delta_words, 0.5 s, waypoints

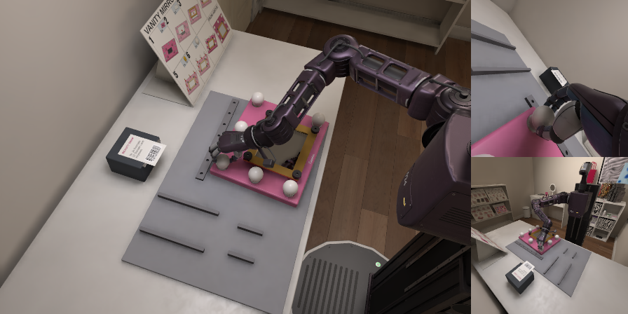R 1 876 606, -23 97 11, -97 -24 1, 30, tips 13 17 104, 21 61 105, 4 60 105, -8 35 47, -18 35 43. Base. Camera 943, 3 82 57, 100 -4 0

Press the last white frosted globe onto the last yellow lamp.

R right 2 down 14 tipright 1 close 15t504534487i497480494m500483493r500500500l500500500 B500500500
